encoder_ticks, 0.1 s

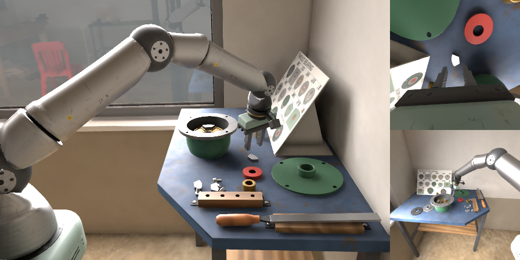R joints 52 57 -1 63 18 56 -93, 503 -516 62, 25 7 -97, -51 86 -7, 36. Torso joints 520. Camera -461 -428 553, 91 9 -41, 8 -100 -5
2643,2696,2042,2765,2249,2681,988,36,520

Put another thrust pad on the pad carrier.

2645,2704,2044,2769,2250,2670,984,36,520
